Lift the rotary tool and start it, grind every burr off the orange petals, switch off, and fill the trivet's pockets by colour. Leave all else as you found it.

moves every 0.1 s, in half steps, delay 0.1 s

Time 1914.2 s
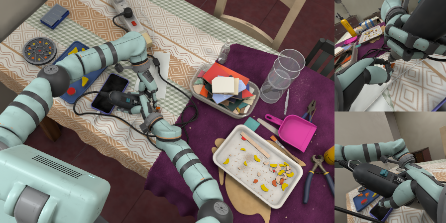C564 R487768384409533523518483597014t513514606i521547605m505532590e552741288 L504786396473592472414490550000t528434579i524408602m505466554e441730379

R503496500
hold
Li494510503
hold
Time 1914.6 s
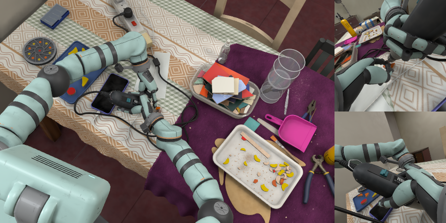C564 R488768385408533523518483597014t513514606i521547604m505532590e552741288 L504786396473592472414490550000t528434579i524408602m505466554e441730379

hold
hold
hold
R500498500
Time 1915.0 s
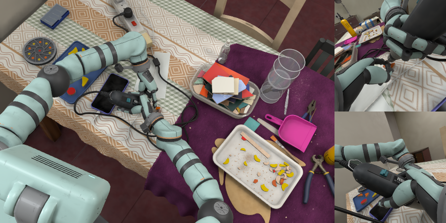C564 R488768385408533523518483597014t513514606i521547604m505532590e552741288 L504786396473592472414490550000t528434579i524408602m505466554e441730379

hold
hold
hold
R500496497500498500500
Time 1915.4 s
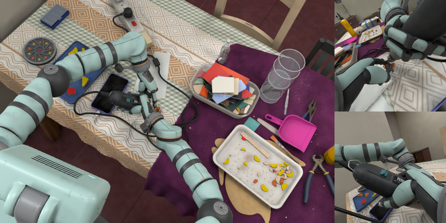C564 R488769385409533523518483597014t513514606i521547605m505532590e552741288 L504786396473592472414490550000t528434579i524408602m505466554e441730379

R500496497500496500500
R502496496
R503496497500496500500
R502496499500494500500
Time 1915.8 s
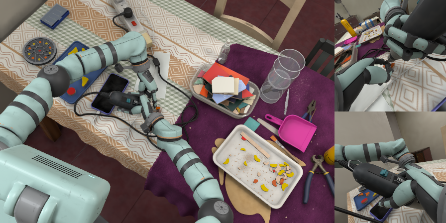C564 R488769384408533522517483597014t512514606i521547604m505532590e552740288 L504786396473592472414490550000t528434579i524408602m505466554e441730379

R500496497 Li495510502
R502496496501496502500
R502496496501494502500
Li494511503
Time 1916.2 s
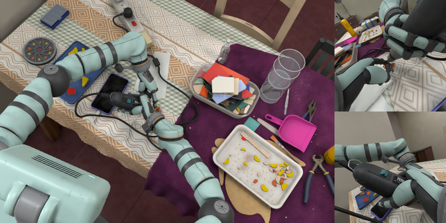C564 R488768383407533519514482597014t513514606i521547604m505532590e552739288 L504786396473592472414490550000t528434579i524408601m505466554e441730379

R500496497500496500500 Li494512503
R500496497500496500500
R503496497500496500500
R503496497500496500500
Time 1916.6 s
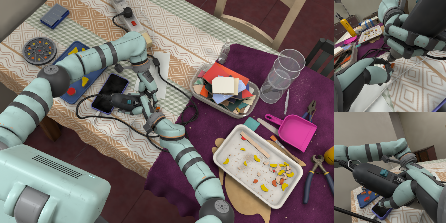C564 R488768383407533517512483598014t513514606i521547604m505532590e552739288 L504786396473592472414490550000t528434579i524408601m505466554e441730379

R500496497500494500500
R500498497 Li494512504
R500498497502496499500
hold
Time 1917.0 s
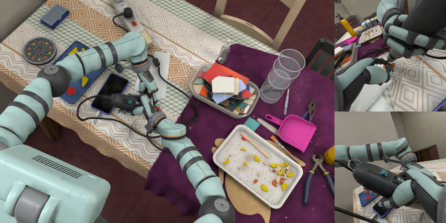C564 R488768382407533515509483598014t513514606i521547604m505532590e552738289 L504786396473592472414490550000t528434579i524409602m505466554e441730379

R502496499500498500500 Li494510503
Li494509503
hold
hold
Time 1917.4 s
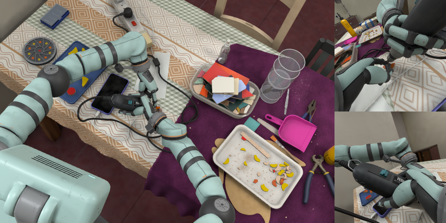C564 R488768382407533514509482598014t513514606i521547604m505532590e552738289 L504786396473592472414490550000t528434579i524409602m505466554e441730379

hold
Li494509503
Li494508502
hold
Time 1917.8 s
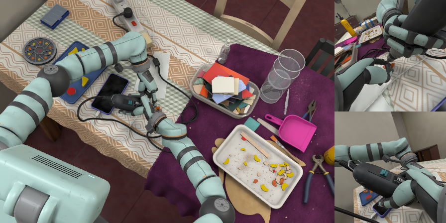C564 R488768382407533514509482598014t513514606i521547604m505532590e552738289 L503786396473592472414490550000t528434579i524408603m505466554e441730379

hold
hold
hold
hold
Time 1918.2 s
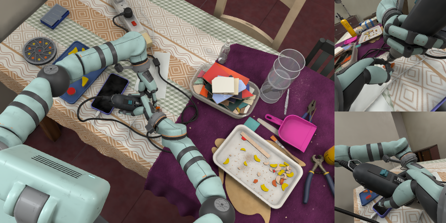C564 R488768382407533514509482598014t512514606i521547604m505532590e552738289 L503786396473592472414490550000t528434579i524408602m505466554e441730379

hold
hold
hold
hold
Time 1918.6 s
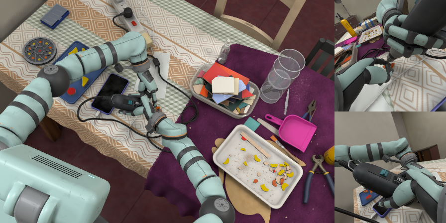C564 R488768382407533514509482598014t512514606i521547604m505532590e552738289 L503786396473592472414490550000t528434579i524408602m505466554e441730379

hold
R502498499
hold
hold
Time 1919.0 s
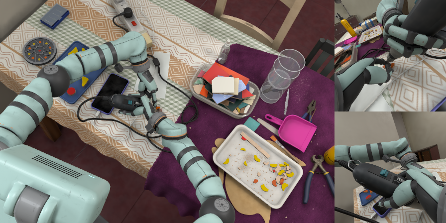C564 R488769382407533514508482598014t512514606i521547604m505532590e553738289 L503786396473592472414490550000t528434579i524408602m505466554e441730379

hold
hold
hold
hold
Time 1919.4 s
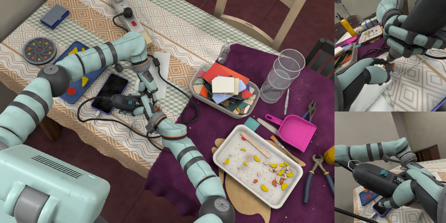C564 R488769382407533514508482598014t512514606i521547604m505532590e553738289 L503786396473592472414490550000t528434579i524408602m505466554e441730379

hold
hold
hold
hold
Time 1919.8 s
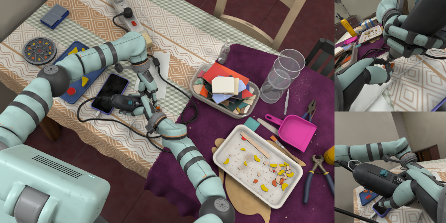C564 R488769382407533514508482598014t512514606i521547604m505532590e553738289 L504786396473592472414490550000t528434579i524407602m505466554e441730379

hold
Li494510503
hold
R501498502
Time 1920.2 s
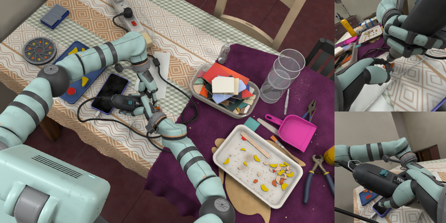C564 R488769382407533514508482598014t512514606i521547604m505532590e553738289 L504786396473592472414490550000t528434579i524407602m505466554e441730379

hold
hold
hold
hold
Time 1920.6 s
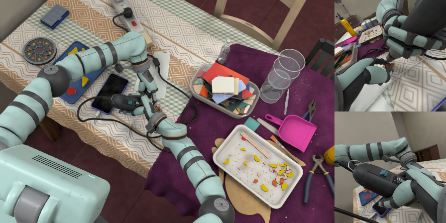C564 R489769382407533514509482598014t513514606i521547605m505532590e552738289 L504786396473592472414490550000t528434579i524407602m505466554e441730379

R500496497
R502496496500496500500
hold
R503496497500496500500
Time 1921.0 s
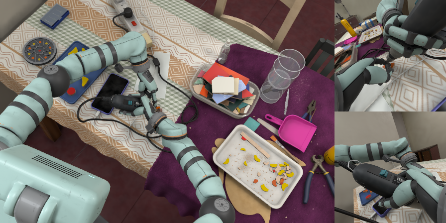C564 R489769382407533513507482598014t512514606i521547604m505532590e553737289 L504786396473592472414490550000t528434579i524407602m505466554e441730379

hold
R500494497500496500500
R500494497 Li494511503
R502494496
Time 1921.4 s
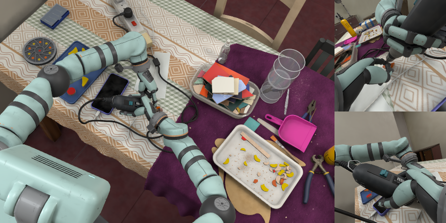C564 R489769381406533511506483598014t512514606i521547604m505532590e553737289 L504786396473592472414490550000t528434579i524407602m505466554e441730379

R503496497500498500500
R502496499
hold
hold
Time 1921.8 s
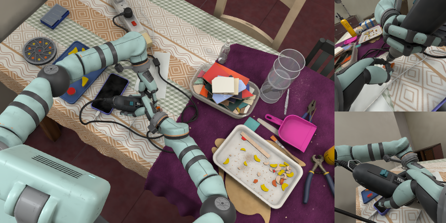C564 R489768381406533510505483598014t512514606i521547604m505532591e553736289 L504786396473592472414490550000t528434579i524408602m505466554e441730379

hold
hold
hold
hold
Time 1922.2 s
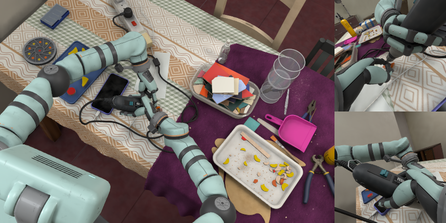C564 R489768381406533510505483598014t512514606i521547604m505532591e553736289 L504786396473592472414490550000t528434579i524408602m505466554e441730379

hold
hold
hold
R501498502
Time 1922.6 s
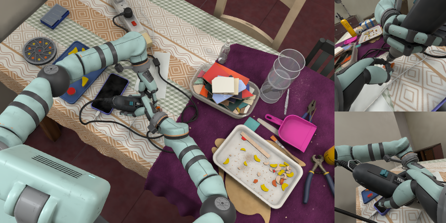C564 R489768381406533510505483598014t512514606i521547604m505532591e553736289 L504786396473592472414490550000t528434579i524408602m505466554e441730379

hold
hold
hold
hold
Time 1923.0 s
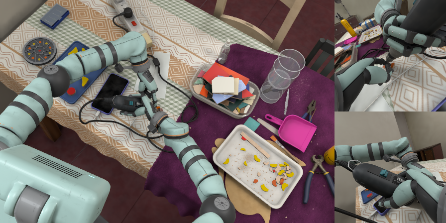C564 R489769381406533510505483598014t512514606i521547604m505532590e553736289 L504786396473592472414490550000t528434579i524408602m505466554e441730379

hold
hold
hold
hold
